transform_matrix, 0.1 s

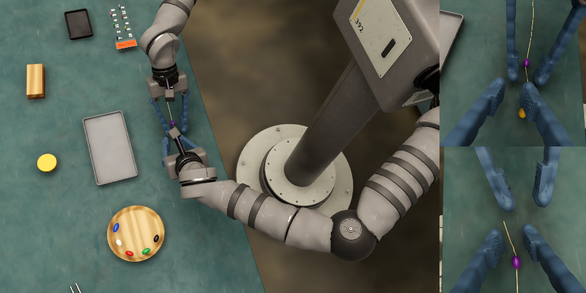R 568 -42 22, 0 54 -84, 100 1 0, 24. L 588 7 48, -1 -72 -69, -100 0 1, 20. Camera 752 478 1203, -22 -34 -92, -94 33 10
right matrix: -0.011 1.000 -0.003 0.568 0.844 0.011 0.536 -0.042 0.536 0.004 -0.844 0.022; gripper: 0.024
left matrix: 0.009 -1.000 -0.006 0.588 -0.690 -0.002 -0.724 0.007 0.724 0.010 -0.690 0.048; gripper: 0.020

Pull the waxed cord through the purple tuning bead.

left matrix: 0.035 -0.998 -0.060 0.633 -0.771 0.011 -0.637 0.032 0.636 0.069 -0.768 0.054
